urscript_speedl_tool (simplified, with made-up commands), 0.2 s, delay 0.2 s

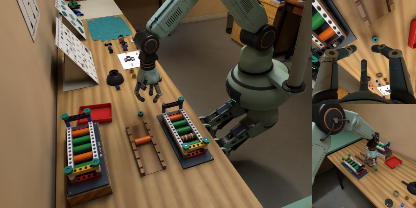R -45 582 754, -1 100 1, -76 -1 65, 43, tips 0 -29 147, 25 15 146, -25 15 146. Base. Camera 683, -2 64 77, 100 3 0

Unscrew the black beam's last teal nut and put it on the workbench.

speedl(in_tool([-0.122, -0.082, -0.053, -0.03, -0.02, 1.65]), a=5)
rq_move(179)
set_thumb([0.000, 0.000, 0.000])
set_index([0.000, 0.000, 0.000])
set_middle([0.000, 0.000, 0.000])
set_base([0.000, 0.000, 0.00])
